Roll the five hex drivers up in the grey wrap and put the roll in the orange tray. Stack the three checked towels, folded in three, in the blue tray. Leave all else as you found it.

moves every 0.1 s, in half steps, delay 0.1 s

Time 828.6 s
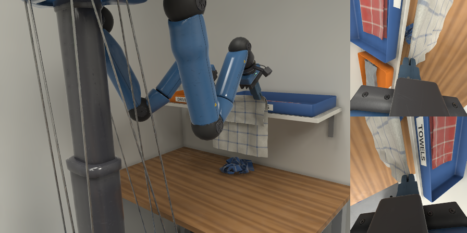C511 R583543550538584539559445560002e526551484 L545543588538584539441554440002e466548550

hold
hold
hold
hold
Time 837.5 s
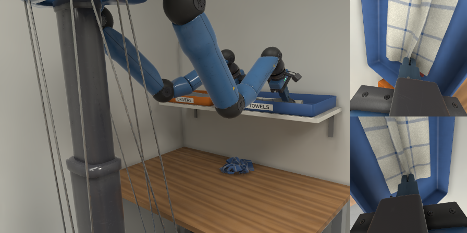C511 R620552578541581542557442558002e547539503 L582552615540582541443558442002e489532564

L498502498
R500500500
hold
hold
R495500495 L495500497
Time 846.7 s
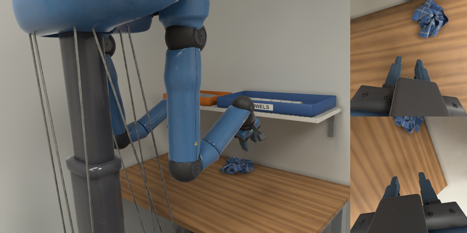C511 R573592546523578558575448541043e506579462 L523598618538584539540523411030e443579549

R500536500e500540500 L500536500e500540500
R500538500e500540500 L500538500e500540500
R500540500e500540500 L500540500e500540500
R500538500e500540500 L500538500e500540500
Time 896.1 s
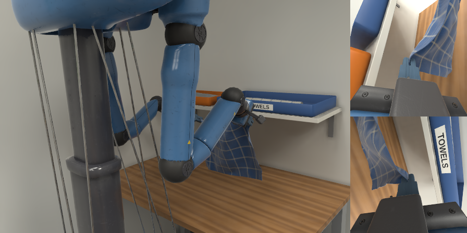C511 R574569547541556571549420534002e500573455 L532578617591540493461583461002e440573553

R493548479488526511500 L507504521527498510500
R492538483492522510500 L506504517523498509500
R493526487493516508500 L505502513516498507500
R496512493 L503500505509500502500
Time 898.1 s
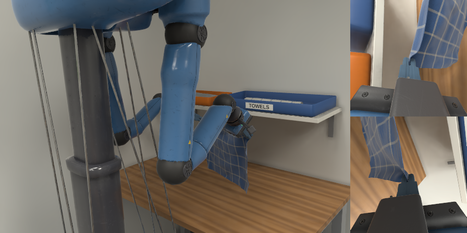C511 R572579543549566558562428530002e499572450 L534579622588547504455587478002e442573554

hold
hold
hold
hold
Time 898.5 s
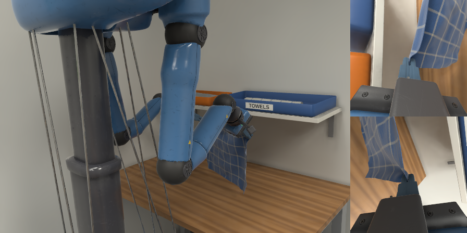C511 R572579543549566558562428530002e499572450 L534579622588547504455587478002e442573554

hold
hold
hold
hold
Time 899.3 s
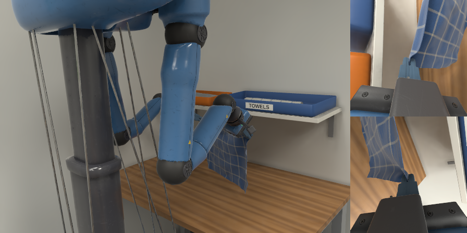C511 R572579543549566558562428530002e499572450 L534579622588547504455587478002e442573554

hold
hold
hold
hold
R498500498 L498502498
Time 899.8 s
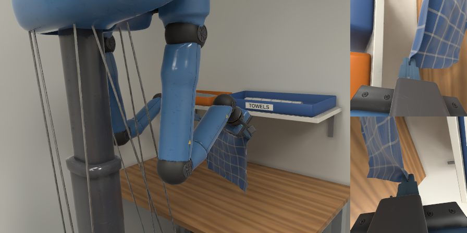C511 R572579543549566558562428530002e499572450 L534579622588547504455587478002e442573554

R490508494500500502500 L489508496499500504500
R481518488499500504500 L480516494496500509500
R471528482497500505500 L469528488494500511500
R464534477497500505500 L460536484493500514500
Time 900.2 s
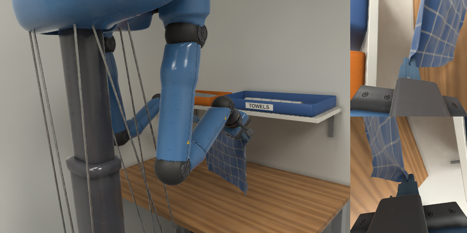C511 R569582541547567557564429530002e497571448 L531582621586551503451584477002e441573553

R460540476497500507500 L457540483491500516500
R460542476496500509500 L457542483492500518500
R460544478496500509500 L457544481492500518500
R460546478496500509500 L457544483492500518500
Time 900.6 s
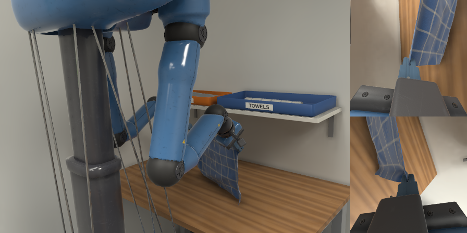C511 R560591536544571555567433532002e493568438 L521591617579561500441576472002e438574549

R458548476496500509500 L457548481492500518500
R456550477496500509500 L456550479493500516500
R454552475494500511500 L454552479493500516500
R454552475494500511500 L454554477492500518500
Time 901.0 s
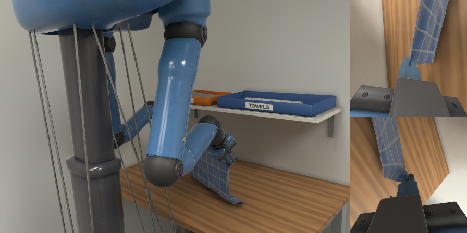C511 R549603530538576553572440534002e493563427 L510603612570572496431565467002e435574544

R456554477496500509500 L454554479492500518500
R456554477496500509500 L454554479492500518500
R456554477494500511500 L456552479491500516500
R456554479494500511500 L456554479493500516500
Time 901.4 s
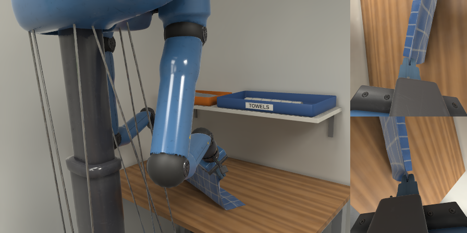C511 R539616525532581550577447536002e498560420 L500615607560580490424553463002e433574540

R456552479496500509500 L457552481493500516500
R456552479496500509500 L457552481493500516500
R458552478494498511500 L459552480493500516500
R458550478494498511500 L459550480493500514500
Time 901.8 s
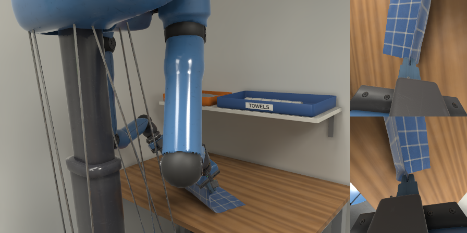C511 R531626521527584547580453538002e504559417 L492626603551585487419543461002e433574537

R461546480496500509500 L461546482495500513500
R463544481496500509500 L463544481495500513500
R466542483496500509500 L466542483494500511500
R466538483495500507500 L466538485496500511500
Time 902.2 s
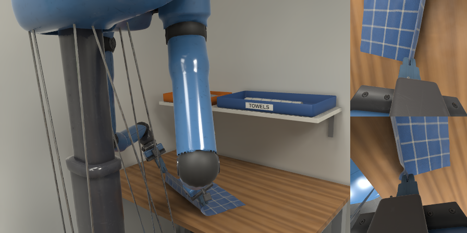C511 R523636517521587545583460539002e513558416 L483636599543589482415533459002e432574535

R468536485497500507500 L468536486496500511500
R470534486497500505500 L470534486496500509500
R477526489497500505500 L477524491497500507500
R484516491 L484516493499500504500
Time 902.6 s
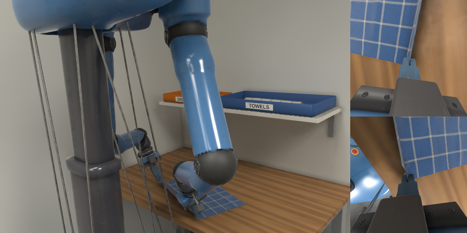C511 R516644514518589543584464540002e524559418 L476644596537591480413526458002e432574534

R490508494498500502500 L493508495498500502500
hold
hold
hold
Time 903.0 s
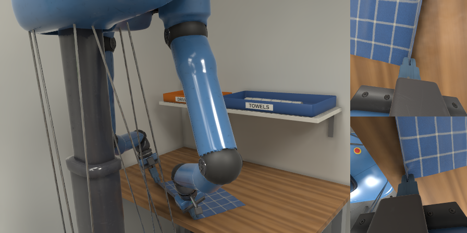C511 R514646513517589542585465540002e527559420 L475646595536591479413524458002e432574533

R500500500500500500520 L500500502500500500520
hold
hold
R500498500
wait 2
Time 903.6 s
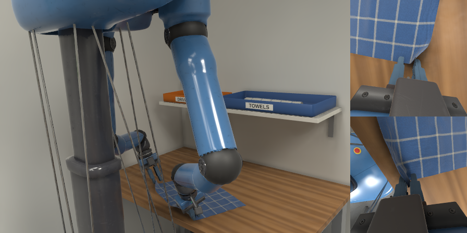C511 R514646513517589542585465540019e527559420 L475646596536591479413524458022e432574533

hold
hold
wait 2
R500498492 L493498508
R502494483500500500503 L487494515500500500503
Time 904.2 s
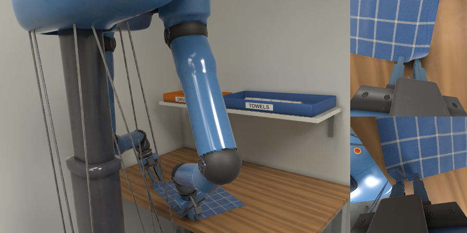C511 R514646513516589542585465540022e527559420 L475646596535591479413524458022e432574533

R505488478 L486486521
R508480480500498500505 L488478521500498502505
R511466485498492498500 L493466514499490504500
R514456491493484497505 L499456506499482506503
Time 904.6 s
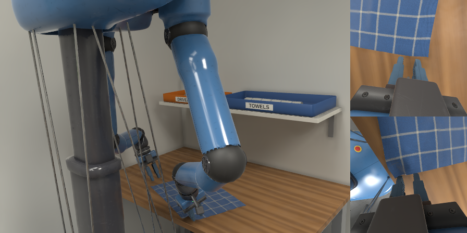C511 R515643509516589542584465541026e528557416 L472643600535591479413524458027e433574536

R514452499491478498500 L502452502499476506500
R516454507493474497500 L503456497497474507500
R518468515493472495500 L505470493498472509500
R519484520490470494504 L508484488496470509505
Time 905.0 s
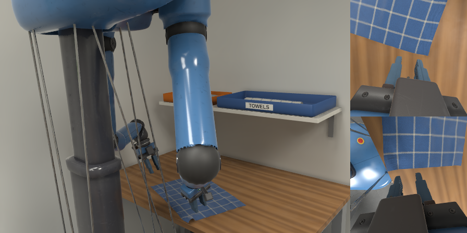C511 R519633509511591540577467555031e510554410 L473633600534593484420519443030e432574533

R524492525491470496500 L512490481496468509500
R527492529491470496500 L516492472498470509500
R529492530491470496500 L516494462498470509500
R530494532491470496504 L519494455498470509504
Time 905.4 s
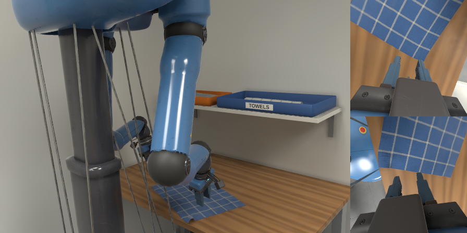C511 R524630514506593535561469573035e496559419 L475630596530595490435513425035e429573527

R532496536491472496500 L522494452497470507500
R533496538489472496500 L523496448497468507500
R535496539491472496500 L523498446498468509500
R535496539491470496505 L525498445496470509504
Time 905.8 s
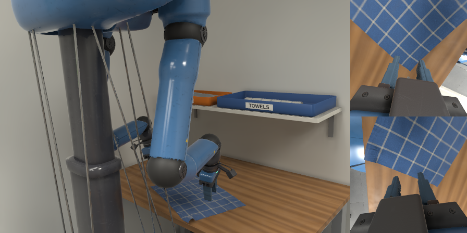C511 R531629522501596529542473587039e495566433 L479629585526597495454508412039e421570521

R533498538491470496500 L523498446496470509500
R530498536491472496500 L523498448497468507500
R528500535490472494500 L522500450497468507500
R526502535490472494500 L520502451496470509500
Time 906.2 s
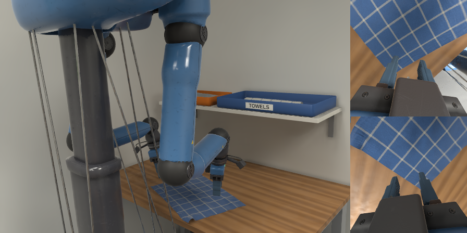C511 R539629531498598521518479596044e503572450 L485629572519598499478504402043e410569525

R523504540491472496500 L522506450496470509500
R520508543491472496500 L521510448496468509500
R514512546491472496500 L521512448495468507500
R511514549491472496500 L523512448497468507500
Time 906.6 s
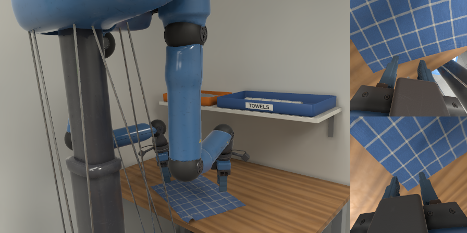C511 R544630539498599514498486599044e508574460 L489630562512599501499501400043e408569532

R509516551491472496500 L523516446498468509500
R506518554491472496500 L522520444496470509500
R504520556491472496500 L524520443496470509500
R504520554491472498500 L523520446496470509500
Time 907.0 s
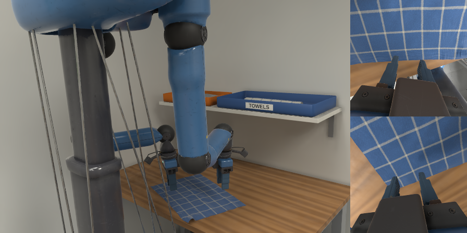C511 R546634550498600506476493597044e515574474 L494634549506600502523500403043e412571540

R504516544493478497500 L519518455497474507500
R503512530495484497500 L513514466497482505500
R499506515 L506506482
R499500504 L501500494
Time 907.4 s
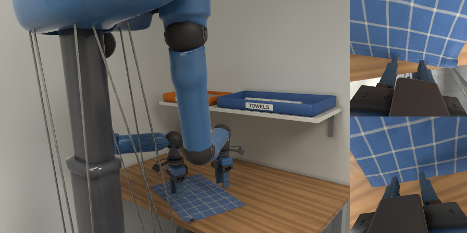C511 R547638560500600500460500591044e519572486 L498638539500600500541501409043e419573543

hold
hold
R502510500500498500500 L506510499500498500500
R502520502 L511520495
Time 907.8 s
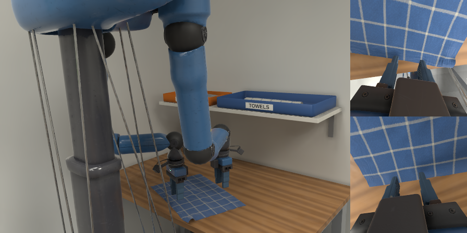C511 R547638561500600500459500591044e519572486 L498638539500600500541500409043e419573543

R502528502500498500500 L513528493500496500500
R504532501500496500500 L511532495
R502530502 L507530496500498498500
R500526502 L502526498
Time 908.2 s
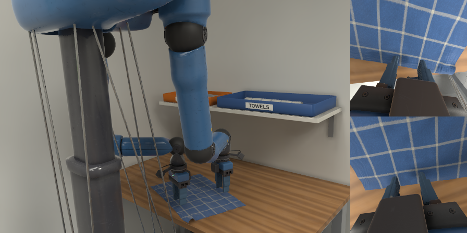C511 R547644561500600500457500590044e519571487 L501644538499600500543500410043e422573543

R500518500 L500520500
R500512500 L500512500
hold
hold
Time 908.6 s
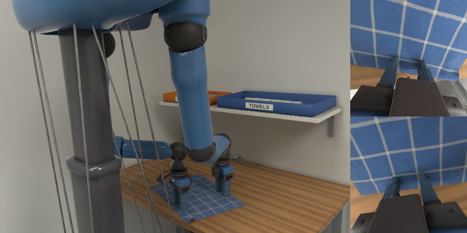C511 R547649561500600500456500590044e520571489 L501648537500600500544500410043e423573543

hold
L500500500
R500502500 L500504500
hold
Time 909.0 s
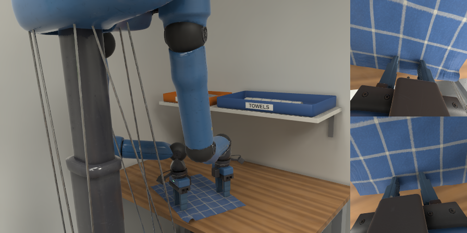C511 R547649561500600500456500590044e520571489 L501649537500600500544500410043e423573543

R500502500 L500504500
R500502500500500500494 L500504500500500500495
hold
L500504500500500500494
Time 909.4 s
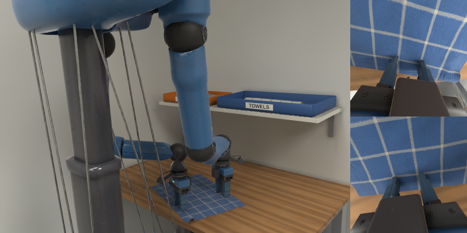C511 R547649561500600500456500590044e520571489 L501649537500600500544500410043e423573543

R500502498
hold
R500502500
R500504500500500500494 L500502500500500500494
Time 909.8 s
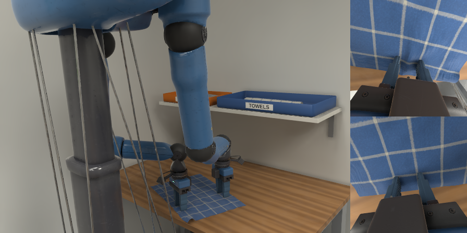C511 R547649561500600500456500590038e520571489 L501649537500600500544500410037e423573543

L500504500
hold
hold
R500502500500500502494 L500504500500500500494
hold
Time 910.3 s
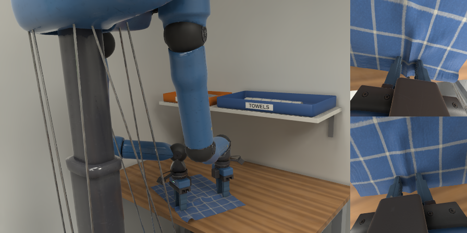C511 R547649561500600500456500590032e520571489 L501649537500600500544500410032e424573543

R500504498500500500500
hold
R500504500500500500494 L498504500500500500494
hold
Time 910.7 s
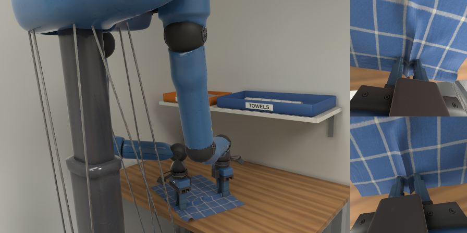C511 R547649561500600500456500590020e520571489 L501649537500600500544500410020e424573543

hold
R500502500
R500502500500500500493 L498504500500500500494
hold
R500504498
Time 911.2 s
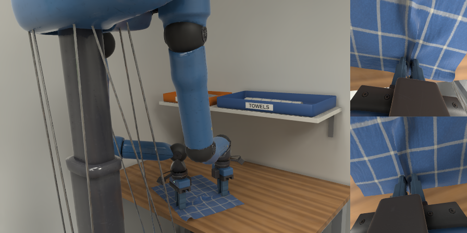C511 R547649561500600500456500590013e520571489 L501649537500600500544500410014e423573543

hold
R500504500500500502496 L498504500500500500495
hold
R500502500500500500497 L498504500500500502497
R500504500
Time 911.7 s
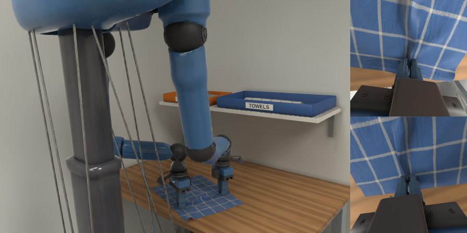C511 R547649561500600501456499590009e520571489 L501649537500600500544500410009e423573543

L498504500500500500495
hold
hold
hold
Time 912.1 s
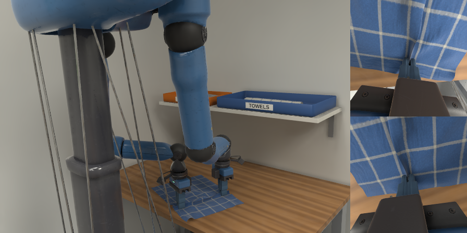C511 R547649561500600501456499590003e520571489 L501649537500600500544500410002e424573543

hold
hold
hold
hold
hold
hold
L498506500
hold
L498504500
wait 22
L498506500
hold
L498504500
hold
hold
hold
hold
hold
hold
hold
hold
hold
hold
hold
hold
hold
hold
hold
hold
R498496500 L498496502
R497486503 L497486505
R497472507500498500500 L497472507500498500500
R499460506 L498462509
R503452505502504502500 L496454511502504502500
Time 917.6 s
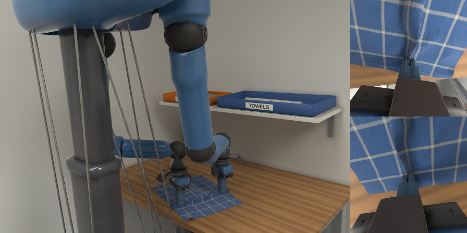C511 R547646562500600501456499590003e520571488 L501646538500600500544500410002e422573543

R507450505502508502500 L497450515504508501500
R513446505505514503500 L501446524507514503500
R520440508509520502500 L505442534509520504500
R528438506509522502500 L511438541509520504500
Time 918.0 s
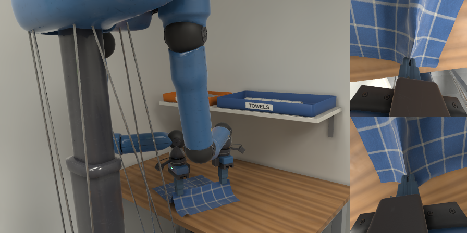C511 R549635563499600503462496592003e520571487 L501635542499600503539503408002e421573543

R531436503509522504500 L514436544509520504500
R531436499511520504500 L518436545511522504500
R530438497511522504500 L522438542511522504500
R527442494509524502500 L525440540511524502500
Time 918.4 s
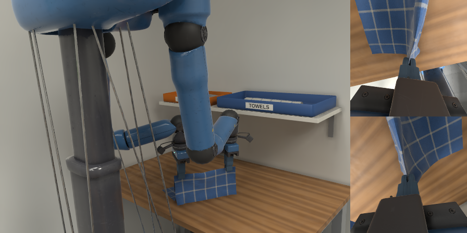C511 R555621564498599512477488597003e521572486 L504621551498599510523510403002e426574542

R526444490510528500500 L527444537513528501500
R526448486510530500500 L529448537512530499500
R525450482510530498500 L529448537512530499500
R527450482512530497500 L529450539512530499500
